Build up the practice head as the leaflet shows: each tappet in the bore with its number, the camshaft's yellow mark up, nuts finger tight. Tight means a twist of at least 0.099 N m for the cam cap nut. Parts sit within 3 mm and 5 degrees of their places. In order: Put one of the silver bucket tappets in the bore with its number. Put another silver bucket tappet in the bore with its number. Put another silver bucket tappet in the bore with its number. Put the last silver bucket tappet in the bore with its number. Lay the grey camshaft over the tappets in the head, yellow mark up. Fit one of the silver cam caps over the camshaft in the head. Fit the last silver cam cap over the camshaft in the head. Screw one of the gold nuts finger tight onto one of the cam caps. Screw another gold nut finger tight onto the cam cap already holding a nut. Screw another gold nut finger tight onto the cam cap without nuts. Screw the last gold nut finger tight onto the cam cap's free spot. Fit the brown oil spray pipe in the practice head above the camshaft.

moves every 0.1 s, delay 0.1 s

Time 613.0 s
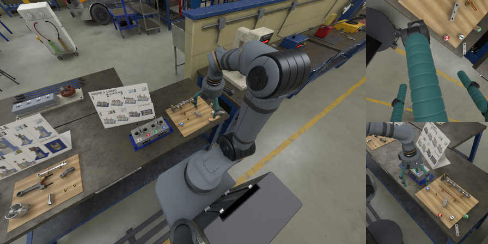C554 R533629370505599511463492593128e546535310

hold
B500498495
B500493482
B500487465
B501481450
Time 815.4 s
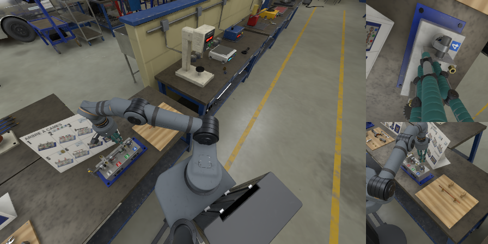C554 R394672340500600500587500549019e452590330

R500500500500446500500
R500500500500446500500e500496500
R500499500500445500500
R500499500500445500500
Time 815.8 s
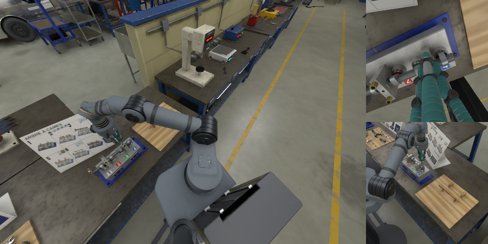C554 R394672340499600501534500594019e451586330

R500500500500445500500
R500501500500445499500
R499500500500446499500e496497500
R500500500500446500500
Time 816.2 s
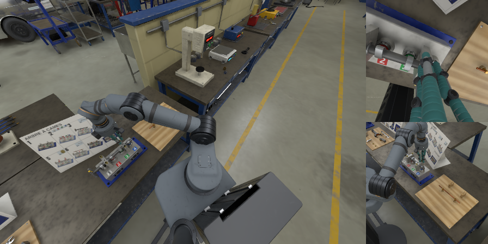C554 R394672340499600500444499583019e450583330

R501500500500445500500
R500500500500444500500
R499500500500447500490e498498500
R500500500500454500500
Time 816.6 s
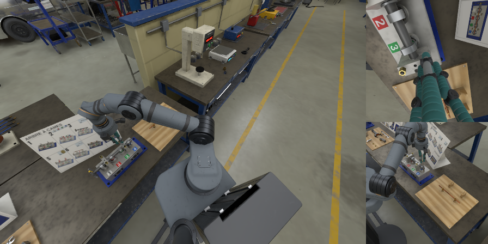C554 R394672340500600500401500515019e449581330

R501500500500467500500
R500499500500494500500
R500499500500521500495
R500499500500541500500
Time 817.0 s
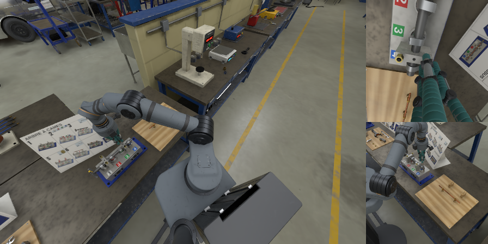C554 R394672340500600500404500471012e449580330

R500499500500552500495
R500499500500555500504
R500499500500555500500
R500499500500556500500
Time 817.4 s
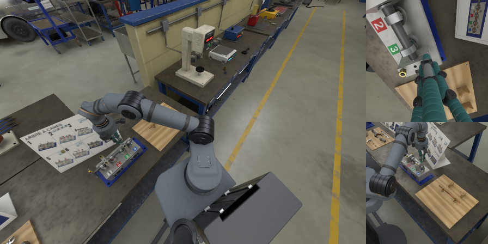C554 R394672340500600500405500530012e450581330

R500499500500555500500
R500499500500555500500
R500499500500555500500
R500499500500556500500e503517501
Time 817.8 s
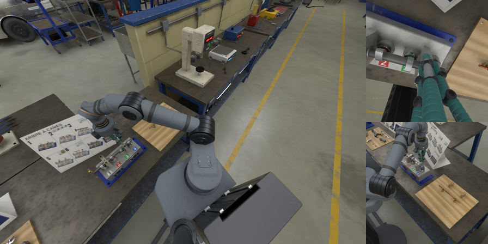C554 R394672340500600500467500594012e450583330

R500499500500555500500
R500499500500554501500
R500499500500556500500
R500499500500555500500
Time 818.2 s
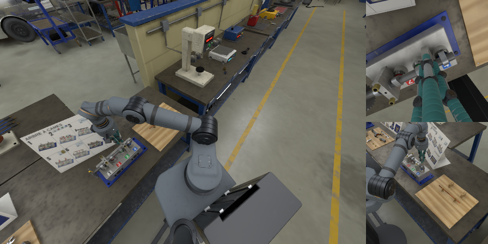C554 R394673340500600500548500588012e451588330

R500499500500554500500
R500499500500555500500
R500499500501555500500e503512500
R500499500501556500500
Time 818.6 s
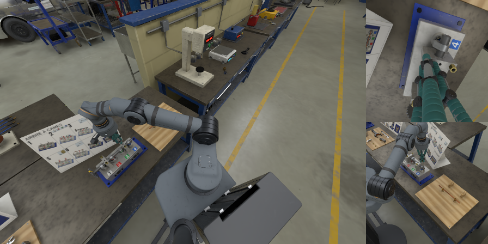C554 R394673340500600500594500534012e451590330

R500499500500555500500
R500499500500555500500
R500499500500555500500
R500499500500555500500
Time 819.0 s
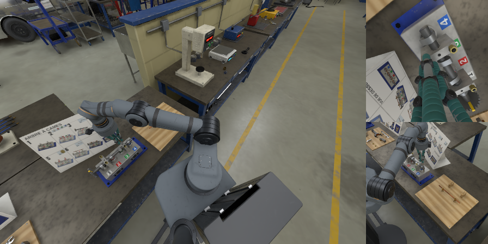C554 R394672340500600500583500444012e452594330

R500499500500555500500
R500499500500555500500
R500499500500552500500
R500498500500532500500
